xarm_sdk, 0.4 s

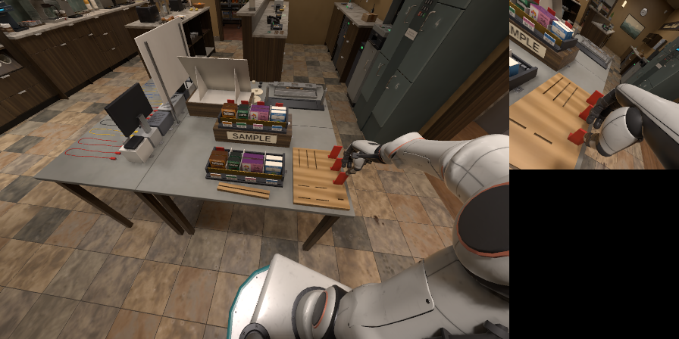R 620 9 134, 4 3 -100, 96 28 5, 18, tips 22 47 177, 34 86 178, 9 86 178, -14 57 94, -30 55 85. Base. Camera 11 188 712, 58 26 -77, 41 -91 0
arm.set_servo_cartesian([619.8, 8.9, 134.0, 177.3, -0.9, 106.4])
arm.set_gripper_position(112)
arm.move_thumb(21.7, 47.0, 176.9)
arm.move_index(33.9, 86.2, 177.8)
arm.move_middle(9.3, 86.2, 177.8)
arm.move_ring(-14.1, 57.4, 93.6)
arm.move_little(-29.9, 55.2, 84.8)
base.move(0.0, 0.0, 0.0)

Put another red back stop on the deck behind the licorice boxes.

arm.set_servo_cartesian([619.9, 5.9, 131.2, 177.3, -0.4, 106.4])
arm.set_gripper_position(115)
arm.move_index(33.9, 86.5, 177.8)
arm.move_middle(9.3, 86.3, 177.7)
arm.move_ring(-14.2, 57.4, 93.5)
arm.move_little(-29.5, 55.2, 85.0)
